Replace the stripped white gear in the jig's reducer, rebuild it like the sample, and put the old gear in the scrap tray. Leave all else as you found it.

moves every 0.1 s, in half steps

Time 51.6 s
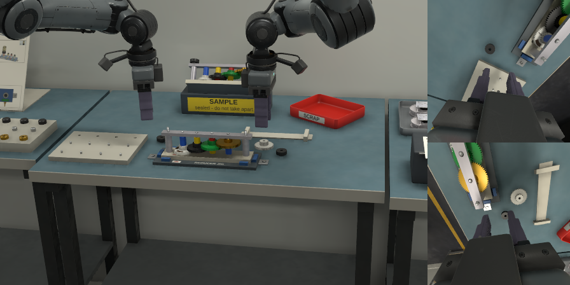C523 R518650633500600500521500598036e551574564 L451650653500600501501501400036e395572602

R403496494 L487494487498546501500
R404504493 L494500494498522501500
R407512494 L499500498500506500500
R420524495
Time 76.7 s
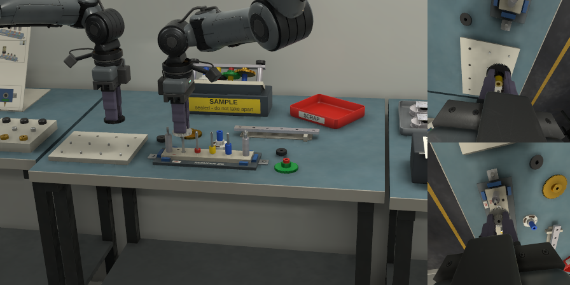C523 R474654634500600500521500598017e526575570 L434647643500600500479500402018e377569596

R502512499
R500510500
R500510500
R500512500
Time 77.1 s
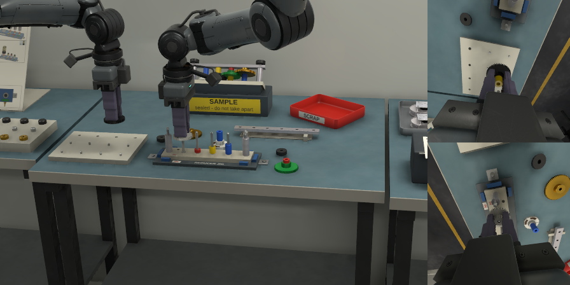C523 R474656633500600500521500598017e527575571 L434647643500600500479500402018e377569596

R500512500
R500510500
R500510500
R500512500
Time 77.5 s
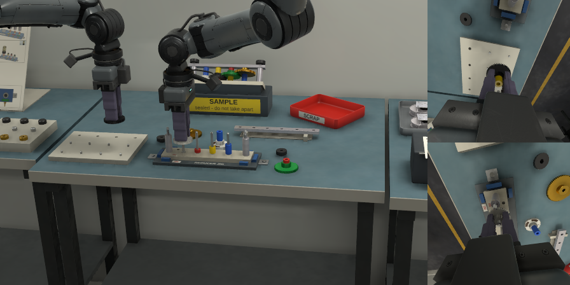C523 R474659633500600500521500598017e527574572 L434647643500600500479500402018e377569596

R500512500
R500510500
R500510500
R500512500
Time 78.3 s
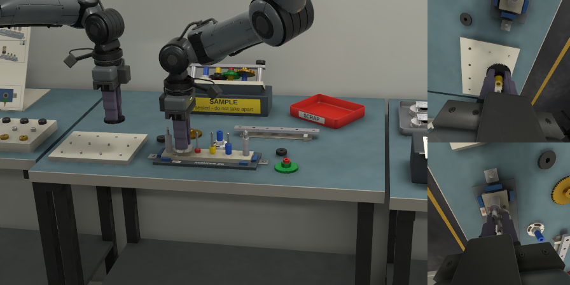C523 R474664634500600500521500598017e527574574 L434647643500600500479500402018e377569596

R500508500
hold
R500500500
hold
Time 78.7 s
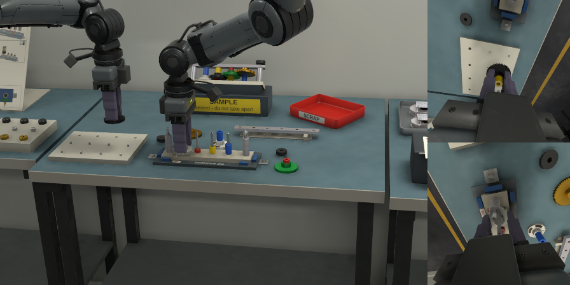C523 R474665634500600500521500598034e527573574 L434647643500600500479500402018e377569596

hold
R500488500
R500474500
R500456500
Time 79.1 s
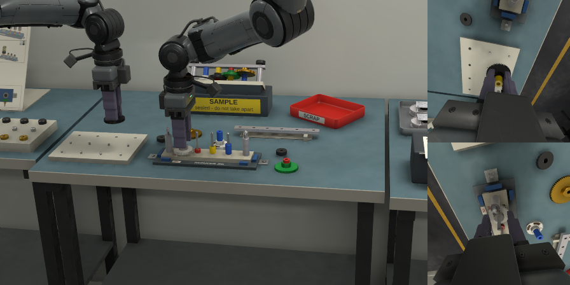C523 R474661633500600500521500598034e527574573 L434647643500600500479500402018e377569596

R502444499500500500494
R510450508
R522466517
R539482533
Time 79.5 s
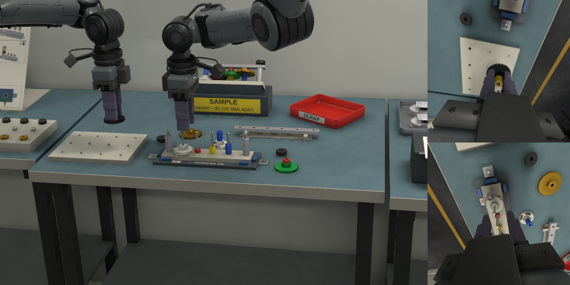C523 R477651636500600500521500598031e527575570 L434647643500600500479500402018e377569596

R555496544
R566510554
R568520554
R555526544
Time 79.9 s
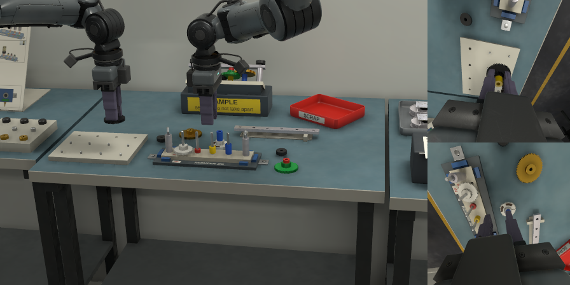C523 R491654647500600500521500598028e531572576 L434647643500600500479500402018e377569596

R539530533
R520524518
R509516506
hold
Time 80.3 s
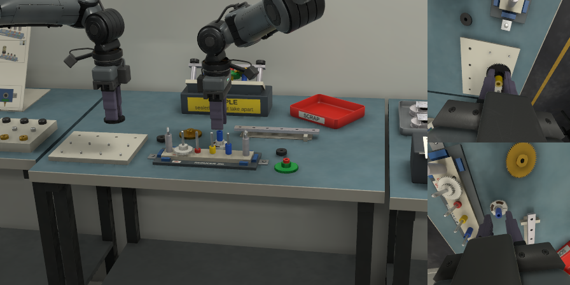C523 R495659650500600500521500598028e533570581 L434647643500600500479500402018e377569596

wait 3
R500500500
hold
hold
R500506500
R500514500
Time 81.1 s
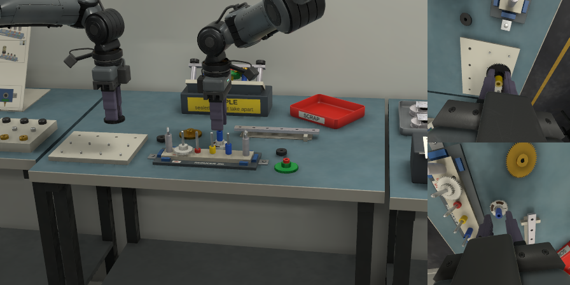C523 R495659650500600500521500598028e533570581 L434647643500600500479500402018e377569596

R500524500
R500532500
R500528500
R500518500
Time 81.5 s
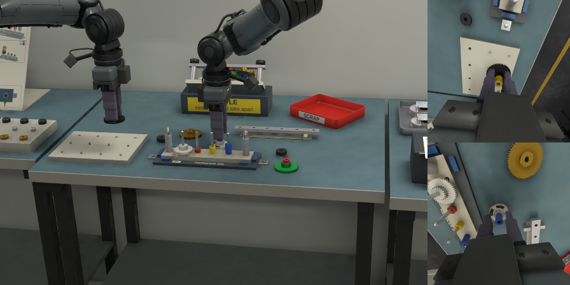C523 R495665650500600500521500598028e532569583 L434647643500600500479500402018e377569596

R500508500
hold
hold
R500500500499500498479
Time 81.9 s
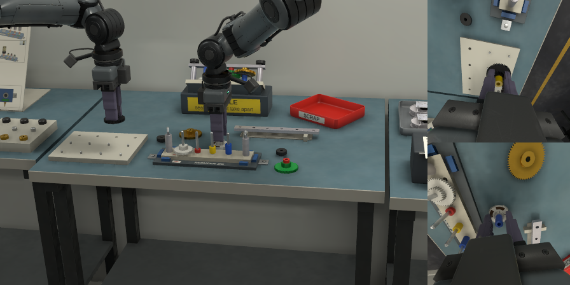C523 R495666650500600500521500598028e532569584 L434647643500600500479500402018e377569596

hold
hold
hold
hold
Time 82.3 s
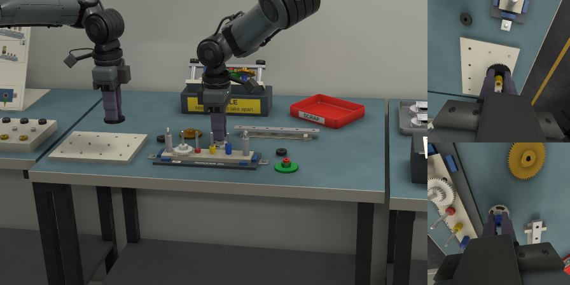C523 R495666650500600500521500598014e531568584 L434647643500600500479500402018e377569596

hold
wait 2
R500488500
R498472497
R487452489
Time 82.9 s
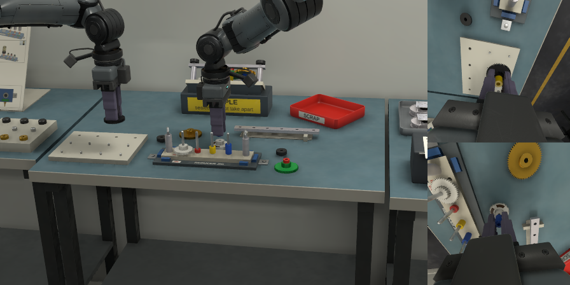C523 R495662650500600500521500598014e532569583 L434647643500600500479500402018e377569596

R472440477
R454446463
R438460449
R430478442
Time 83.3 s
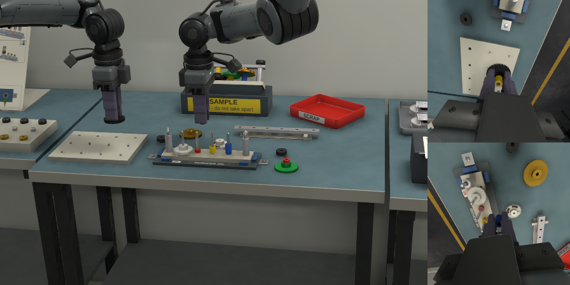C523 R484651641500600500521500598014e530574574 L434647643500600500479500402018e377569596

R433492447
R451500462
R471502476
R485500488
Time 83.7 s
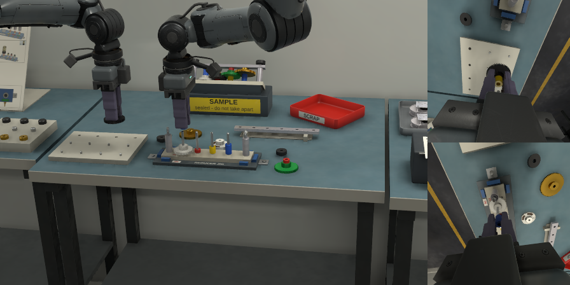C523 R474651633501600500521500598014e526575569 L434647643500600500479500402018e377569596

hold
hold
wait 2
R500502500
R501504502
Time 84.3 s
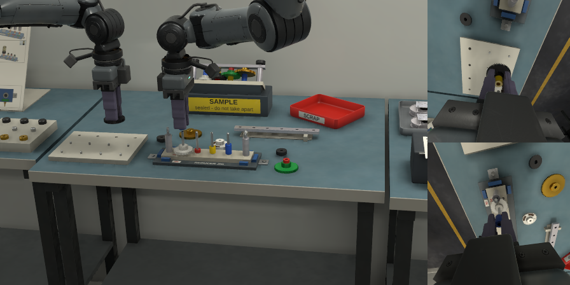C523 R474651633500600500521500598014e525575569 L434647643500600500479500402018e377569596

R501508502
R500510500
R500510500
R500512500
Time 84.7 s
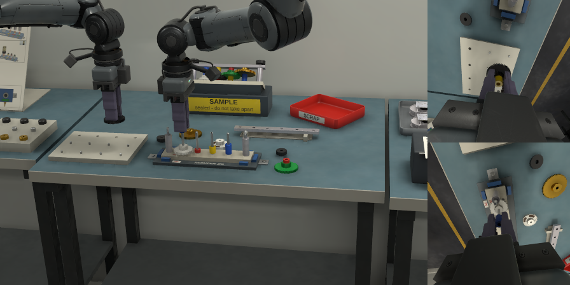C523 R474653634500600500521500598014e526575570 L434647643500600500479500402018e377569596

R500512500
R500510500
R500510500
R500512500
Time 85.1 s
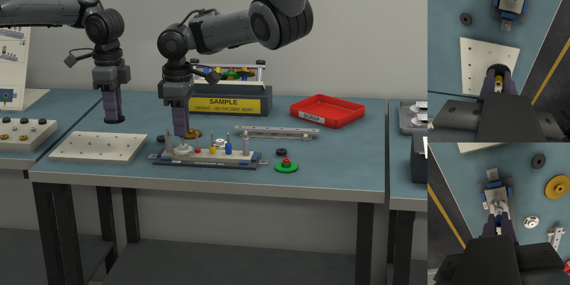C523 R474656633500600500521500598014e526575571 L434647643500600500479500402018e377569596

R502512499
R500512500
R500512500
R500510500
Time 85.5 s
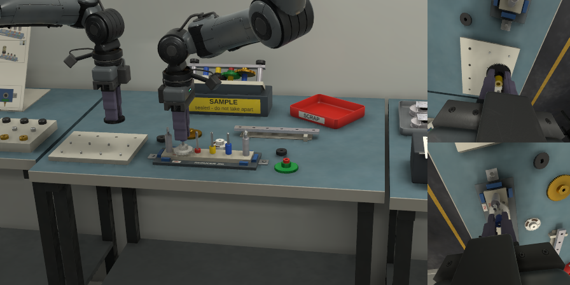C523 R474658633500600500521500598014e527574572 L434647643500600500479500402018e377569596

R500510500
R500512500
R500512500
R500510500501500502514
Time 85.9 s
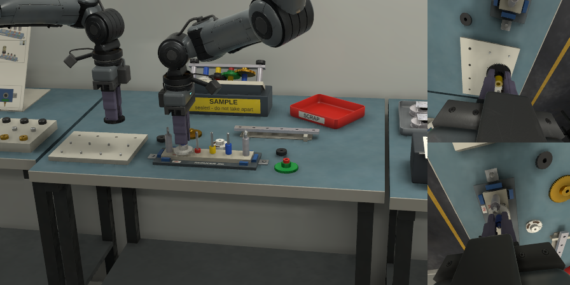C523 R474661634500600500521500598014e527574573 L434647643500600500479500402018e377569596

hold
hold
hold
hold
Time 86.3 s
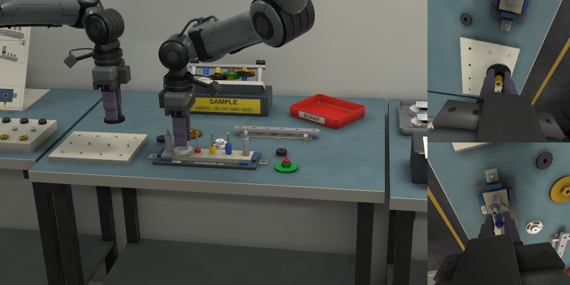C523 R474661633500600500521500598028e527574573 L434647643500600500479500402018e377569596

hold
hold
hold
R500486500500500500506
R502470499 L502500499
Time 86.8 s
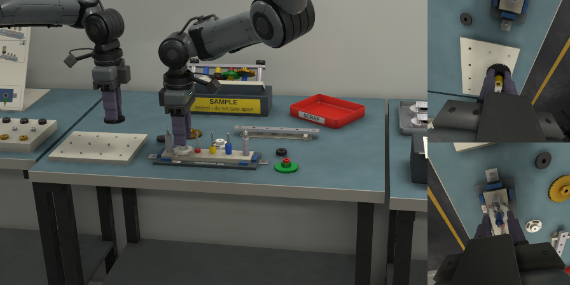C523 R474659633500600500521500598034e527574572 L434647643500600500479500402018e377569596

R504454500 L508500498
R512444497 L520502495
R533456489 L540500492
R558478481499500498500 L558500488
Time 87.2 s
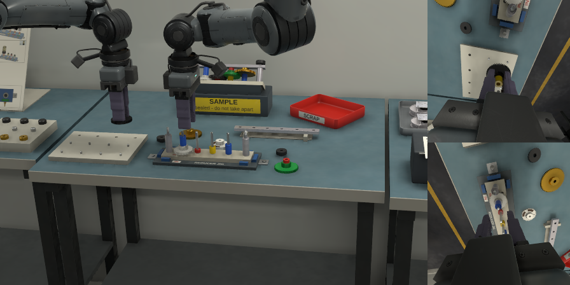C523 R479649632499600500521500598034e527576566 L440647641500600500479500402018e380570596

R583494475 L577500484
R594498470 L586500480
R600500467 L591500480
R600502467 L591500480
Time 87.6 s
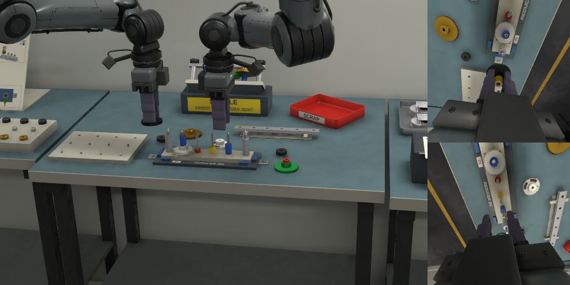C523 R500649625500600500521500598034e534579554 L459647637500600500479500402018e393573598

R599504470 L591502480
R597506471 L589506481
R596520469 L578510483
R594536470 L564514486
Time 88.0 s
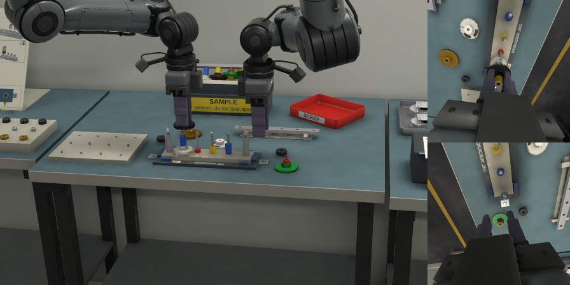C523 R522652619500600500521500598034e544578545 L477649633499600500479500402018e407574600

R579548475 L544512492
R557554482 L525506494
R531544490 L508502498
R512528497
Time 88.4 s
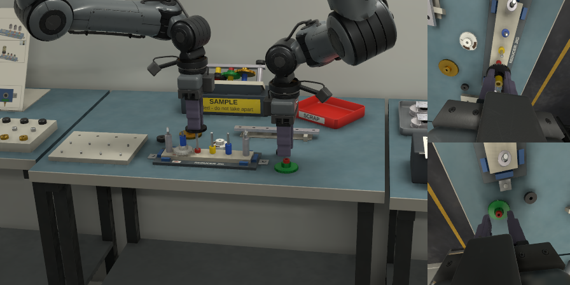C523 R533662615500600500521500598034e558575542 L482651632500600500479500402018e412573601

R503512501 L500500500
hold
hold
R499500498
hold
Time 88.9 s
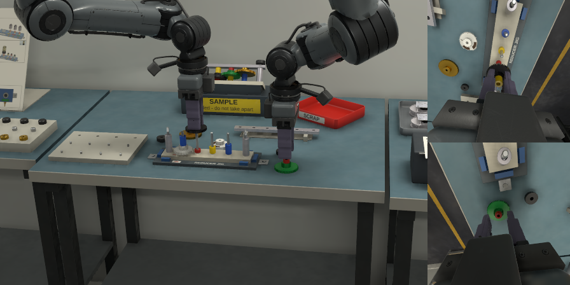C523 R533663615500600500521500598034e558574542 L482651632500600500479500402018e412573601

hold
hold
R500502500
R500508500 L500502500
R500510500 L498506501
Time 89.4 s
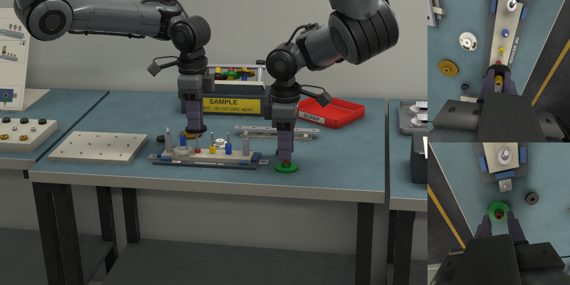C523 R533664615500600500521500598034e559574542 L482651632500600500479500402018e412573601

R500510500 L498508501
R500508500 L500510500
R501506502 L502510499
R501506502 L500512500
